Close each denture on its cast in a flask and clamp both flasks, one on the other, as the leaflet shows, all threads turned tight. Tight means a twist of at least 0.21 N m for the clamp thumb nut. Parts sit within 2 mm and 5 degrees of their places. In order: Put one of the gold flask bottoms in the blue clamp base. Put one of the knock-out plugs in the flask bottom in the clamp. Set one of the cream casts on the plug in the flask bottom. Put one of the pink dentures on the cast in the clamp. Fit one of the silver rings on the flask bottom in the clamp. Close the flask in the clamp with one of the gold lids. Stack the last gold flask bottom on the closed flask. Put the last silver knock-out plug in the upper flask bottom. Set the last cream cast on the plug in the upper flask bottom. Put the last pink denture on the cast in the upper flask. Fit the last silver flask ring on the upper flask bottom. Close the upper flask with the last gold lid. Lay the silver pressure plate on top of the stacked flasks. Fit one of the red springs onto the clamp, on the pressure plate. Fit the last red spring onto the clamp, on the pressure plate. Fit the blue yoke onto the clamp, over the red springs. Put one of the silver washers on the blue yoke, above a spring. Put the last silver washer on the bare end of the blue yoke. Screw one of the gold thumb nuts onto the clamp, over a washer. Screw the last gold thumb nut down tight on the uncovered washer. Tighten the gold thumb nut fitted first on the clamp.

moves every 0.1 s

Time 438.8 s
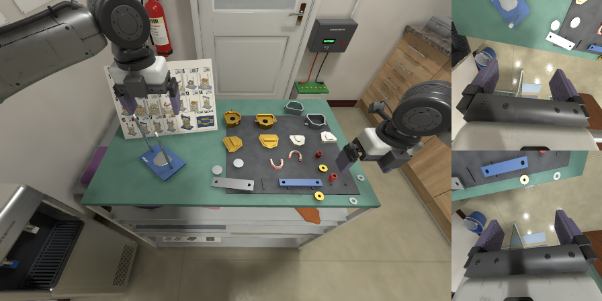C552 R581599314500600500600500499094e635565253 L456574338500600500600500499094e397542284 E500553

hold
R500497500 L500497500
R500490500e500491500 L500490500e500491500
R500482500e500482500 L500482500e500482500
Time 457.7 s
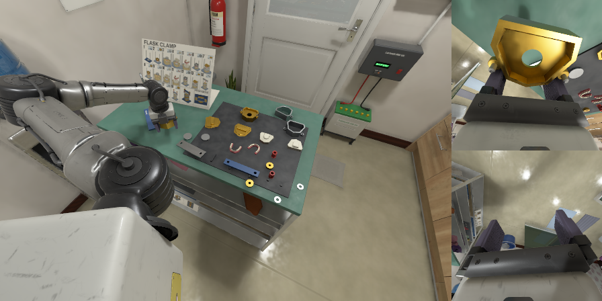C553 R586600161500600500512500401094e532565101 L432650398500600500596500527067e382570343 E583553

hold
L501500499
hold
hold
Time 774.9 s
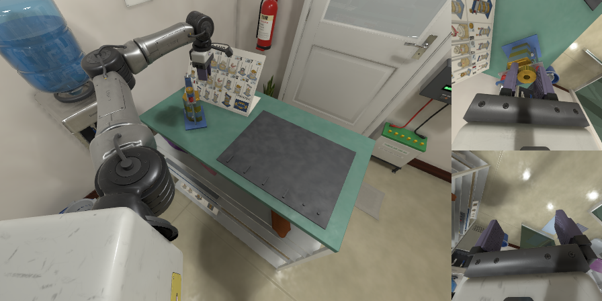C552 R586599161500600500512500401094e532565100 L475607431500600500478500402031e417570373 E583553

L472502527500460500500e501499500
L472502527500460500500e504500503
L473503527500461501500
L475503525501463500500
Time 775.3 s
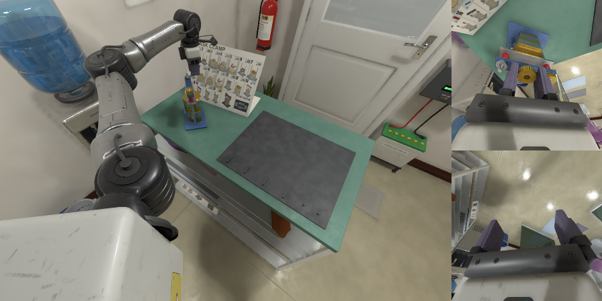C552 R586600161500600500512500401094e532565100 L464609441500600499531499405031e419571374 E583553

L477505523501466501500
L480505519500471501500
L486505514500479500500
L492506508501488500500
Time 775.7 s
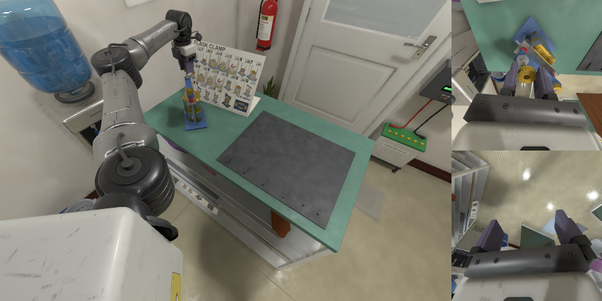C552 R586600161500600500512500401094e532565100 L454611451500600499573499432031e422570376 E583553

L496504504501495500500
hold
hold
hold
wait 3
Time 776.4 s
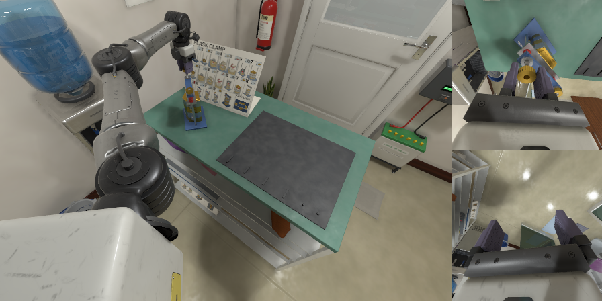C552 R586600161500600500512500401094e532565100 L453612452500600500576500435031e423571376 E583553

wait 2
L501502500
L501504500
L501506500e500505500
L500506500
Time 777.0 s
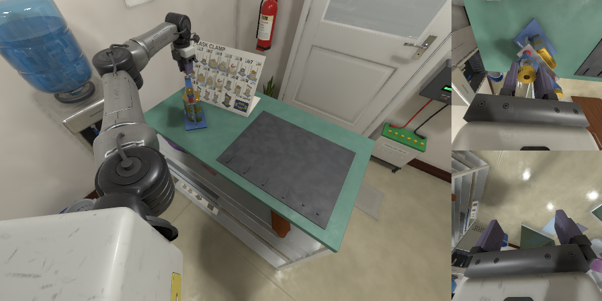C552 R586600161500600500512500401094e532565100 L453614452500600500576500435031e423571376 E583553

L500507500
L500509500
L500510500
L500507500500500500500
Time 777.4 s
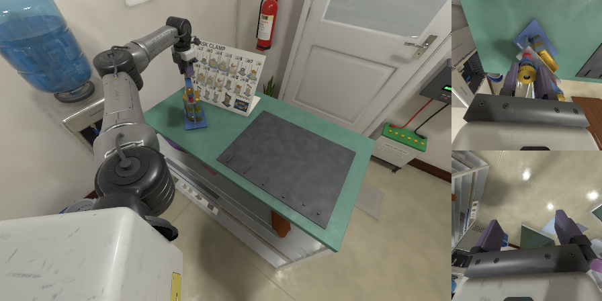C552 R586599161500600500512500401094e532565100 L453617452500600500576500435031e422572376 E583553

hold
hold
hold
L501502501500525500500
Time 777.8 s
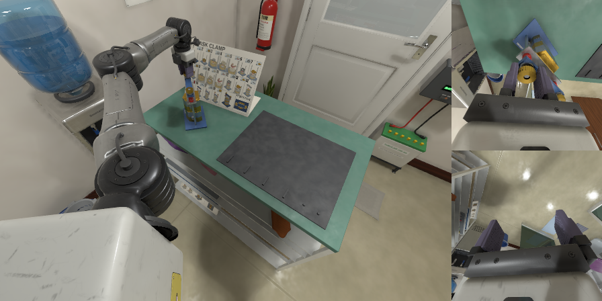C552 R586599161500600500512500401094e532565100 L453617452500600500573500432031e422572376 E583553

L501502501500550500500e501503500
L501502501500559500500
L501502501500560500500
L501502501500561500500
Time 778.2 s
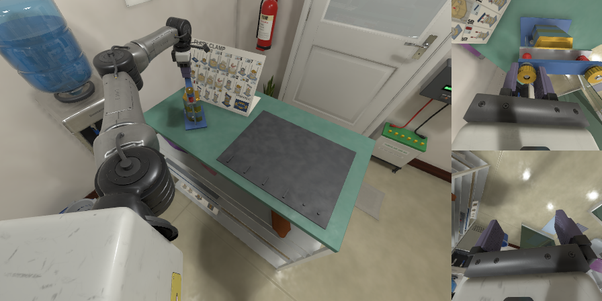C552 R586599161500600500512500401094e532565100 L453617452500600500495500400031e423572376 E583553

L501502500500560500500e500502500
L501502500500560500500
L501502500500561500500
L501502500500560500500e500503500
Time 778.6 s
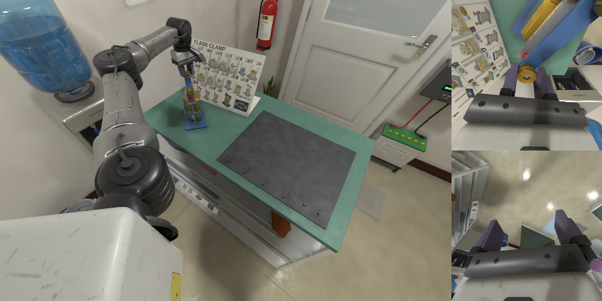C552 R586599161500600500512500401094e532565100 L453617452500600500426500432031e423572376 E583553

L501502500500560500500
L501502500500560500500
L501502500500561500500
L501502500500561500500e500502500
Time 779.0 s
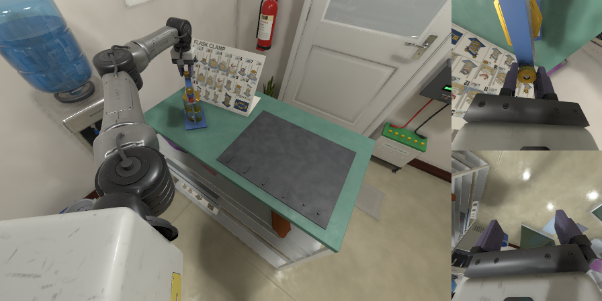C552 R586599161500600500512500401094e532565100 L453617452500600500401500515031e423572376 E583553

L501502500500561500500
L501502500500560500500
L501502500500560500500e500502500
L501502500500561500500
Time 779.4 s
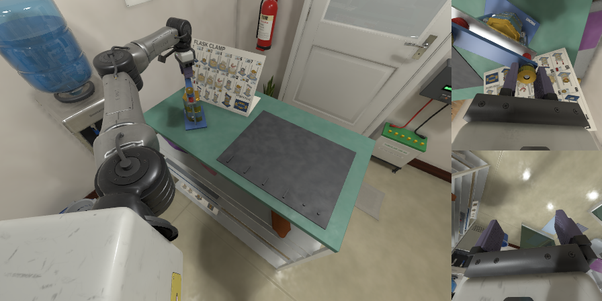C552 R586599161500600500512500401094e532565100 L453617452500600500449500586031e422572376 E583553

L501502500500561500500
L501502500500560500500e500501500
L501502500500560500500
L501502501500561500500
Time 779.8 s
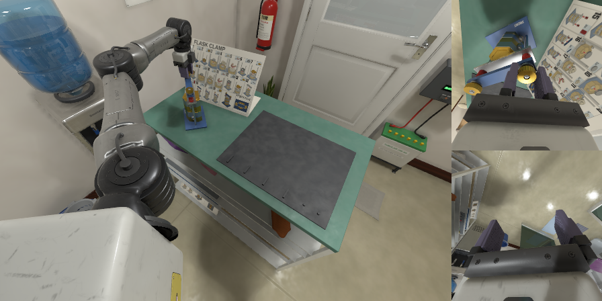C552 R586599161500600500512500401094e532565100 L453617452500600500546500589031e422572376 E583553

L501502501500560500500e501501500
L501502501500560500500
L501502501500561500500e502503502
L501502501500560500500
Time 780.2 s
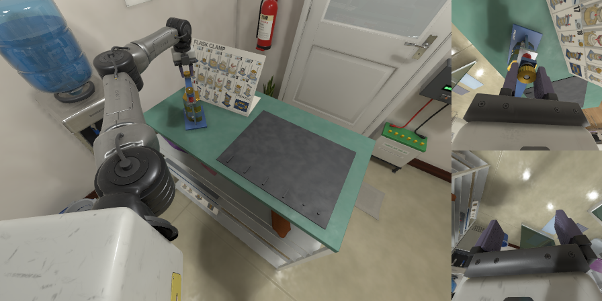C552 R586599161500600500512500401094e532565100 L453617452500600500598500520031e422572376 E583553

L501502501500556500510
L501502501500536500508
hold
L500501500500503500500
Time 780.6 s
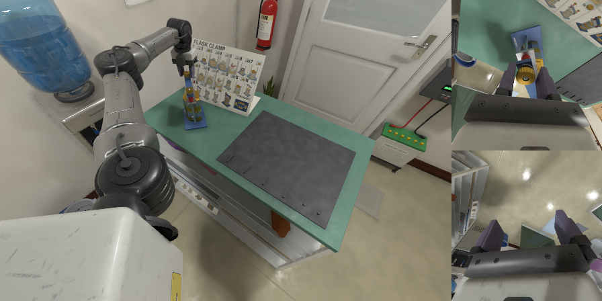C552 R586599161500600500512500401094e532565100 L453618452500600500598500478039e423572376 E583553

hold
hold
hold
L500500500500475500500e500504501
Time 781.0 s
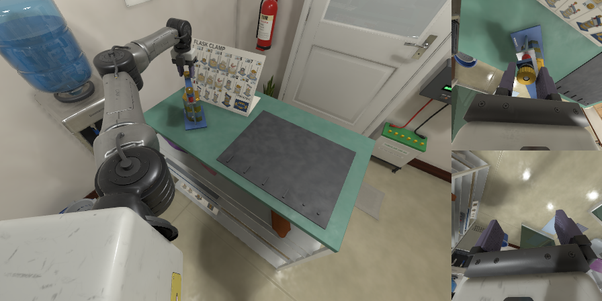C552 R586599161500600500512500401094e532565100 L453618452500600500598500482039e423572376 E583553

L500500500500450500500
L500500500500441500500
L500500500500441500500e500500501
L500500500500441500500
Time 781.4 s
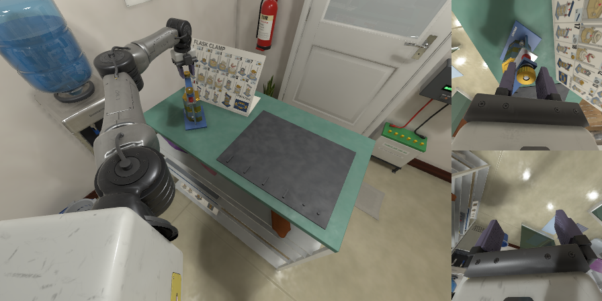C552 R586599161500600500512500401094e532565100 L453618452500600500578500563039e423572376 E583553

L500500500500440500500
L500500500500440500500e500501501
L500500500500440500500
L501500500500441500500
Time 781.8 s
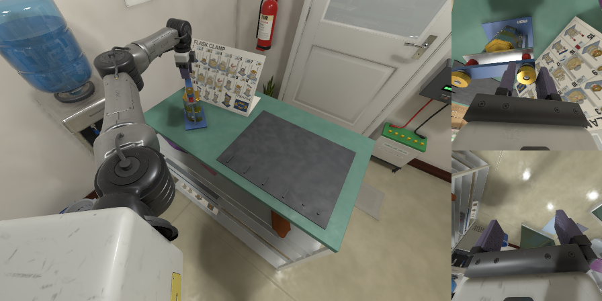C552 R586599161500600500512500401094e532565100 L453618452500600500499500600039e423573376 E583553

L500500500500441500500e500502501
L500500500500441500500
L500500500500440500500
L500500500500440500500e499499499
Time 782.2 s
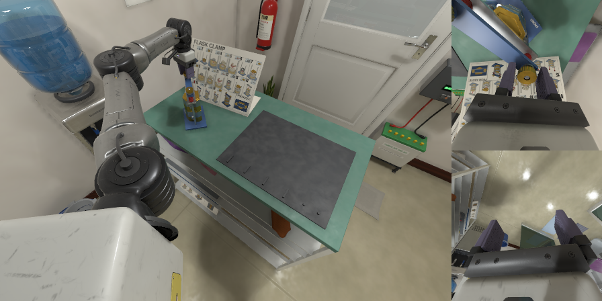C552 R586599161500600500512500401094e532565100 L453618452500600500421500562039e423572376 E583553

L500500500500441500500
L500500500500441500500e499501499
L500500500500440500500
L500500500500441500500
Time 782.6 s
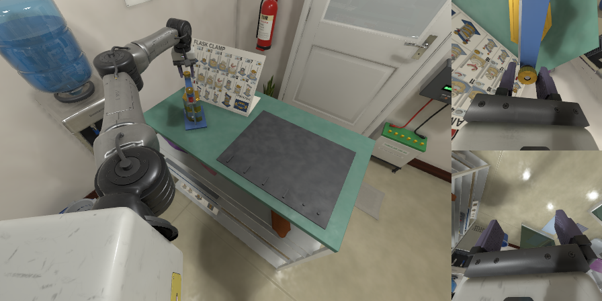C552 R586599161500600500512500401094e532565100 L453618452500600500403500478039e422572376 E583553

L500500500500441500500e500501501
L500499500500441500500
L500500500500441500500
L500500500499440500500e501501500
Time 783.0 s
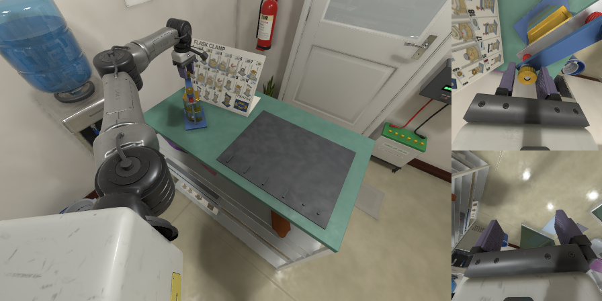C552 R586599161500600500512500401094e532565100 L453618452500600500456500410039e422572376 E583553

L500500500499440500500
L500500500500441500500
L500500500500441500500e500500501
L500499500500440500500
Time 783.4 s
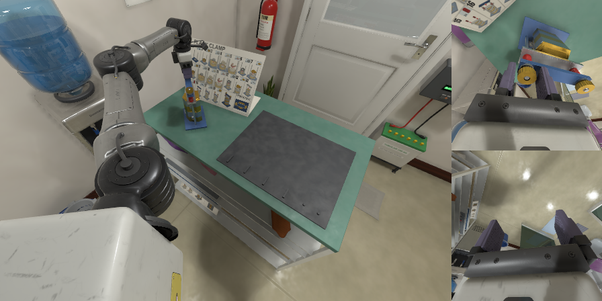C552 R586599161500600500512500401094e532565100 L453618452500600500542500409039e423572376 E583553

L500500500500444500482e499502499
L500500500500465500500
hold
L500500500500498500500
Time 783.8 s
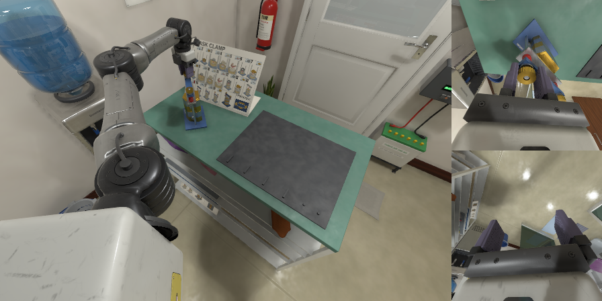C552 R586599161500600500512500401094e532565100 L453618452500600500576500435031e423572376 E583553

hold
hold
L500500500500504500500
L500500500500525500500
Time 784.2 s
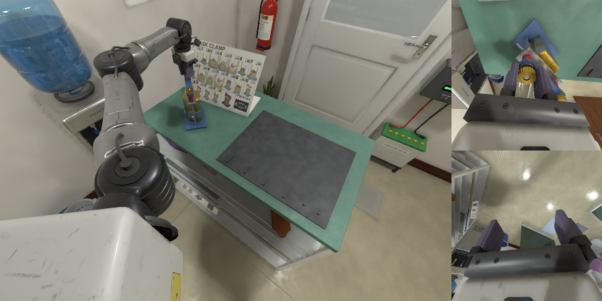C552 R586599161500600500512500401094e532565100 L453618452500600500571500430030e422572376 E583553

L500500500500548500500
L500500500500558500500e500501500
L500500500500559500500
L500500500500559500500e500501500
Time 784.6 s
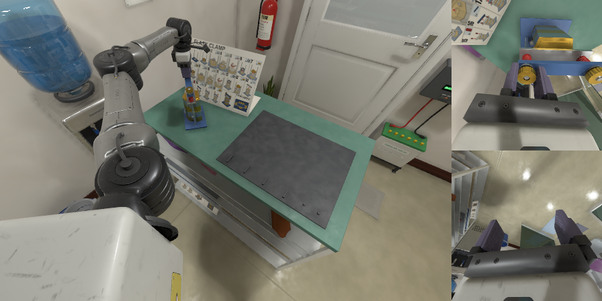C552 R586599161500600500512500401094e532565100 L453617452500600500494500400030e423572376 E583553

L500500500500560500500
L500500501500560500500e500502499
L500500501500560500500
L500500501500559500500
